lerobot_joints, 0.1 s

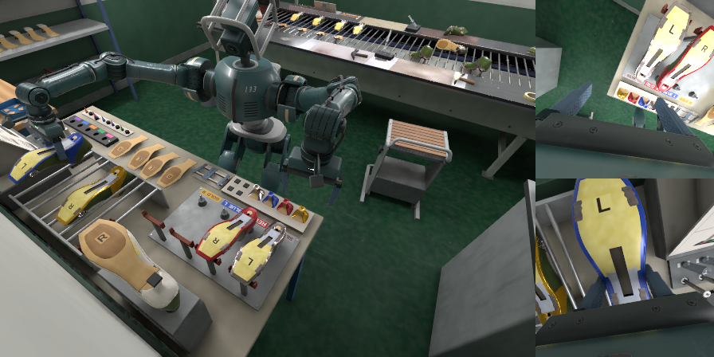R joints 119 52 -120 56 103 -84 13, 570 -500 1001, 17 -8 -98, -22 -97 4, 63. L joints 133 38 -128 52 121 -104 6, 535 392 1126, 0 0 -100, 0 -100 0, 110. Torso joints 317. Base. Camera 969 433 1620, -65 -22 -72, -35 94 3
{"right_j1.pos": 118.5, "right_j2.pos": 51.9, "right_j3.pos": -120.5, "right_j4.pos": 55.8, "right_j5.pos": 103.5, "right_j6.pos": -83.7, "right_j7.pos": 12.6, "right_grip.pos": 57, "left_j1.pos": 132.6, "left_j2.pos": 38.1, "left_j3.pos": -127.8, "left_j4.pos": 51.7, "left_j5.pos": 120.6, "left_j6.pos": -103.6, "left_j7.pos": 6.4, "left_grip.pos": 100, "t1.pos": 316.7, "forward.pos": 0.0, "left.pos": 0.0, "turn_left.pos": 0.0}

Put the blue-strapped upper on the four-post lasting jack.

{"right_j1.pos": 123.7, "right_j2.pos": 48.8, "right_j3.pos": -121.0, "right_j4.pos": 52.4, "right_j5.pos": 105.0, "right_j6.pos": -89.1, "right_j7.pos": 11.6, "right_grip.pos": 47, "left_j1.pos": 132.8, "left_j2.pos": 38.3, "left_j3.pos": -127.8, "left_j4.pos": 52.0, "left_j5.pos": 120.6, "left_j6.pos": -103.5, "left_j7.pos": 6.4, "left_grip.pos": 100, "t1.pos": 316.4, "forward.pos": 0.0, "left.pos": 0.0, "turn_left.pos": 0.0}
